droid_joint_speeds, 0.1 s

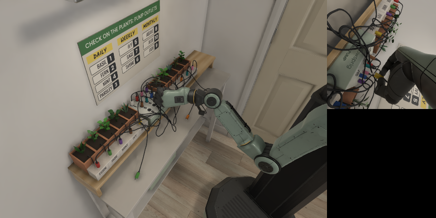R joints 71 7 119 24 -50 -98, 324 -585 218, -1 -97 -25, 100 -3 4, 0, tips 23 42 129, 24 67 131, 8 53 78, -13 51 69. Torso joints 580. Base. Camera 733 48 884, -39 -57 -72, -83 56 0

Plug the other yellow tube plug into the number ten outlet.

[0.01, -0.10, -0.10, 0.10, 0.32, -0.21, 1.00, 0.000, 0.000, 0.000, 0.000, 0.000, 0.000, 0.000, 0.000, 0.000, 0.000, 0.000, 0.000, 0.000, 0.000, 0.000, 0.00]
